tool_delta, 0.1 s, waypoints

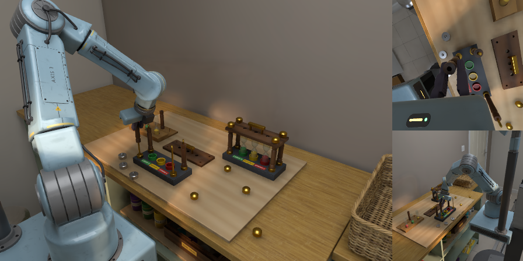R -202 444 921, -32 87 38, 77 0 63, 17. Base. Camera 614, 0 45 89, 100 1 0

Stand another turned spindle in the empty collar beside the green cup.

R481501533500500500483 B500500500
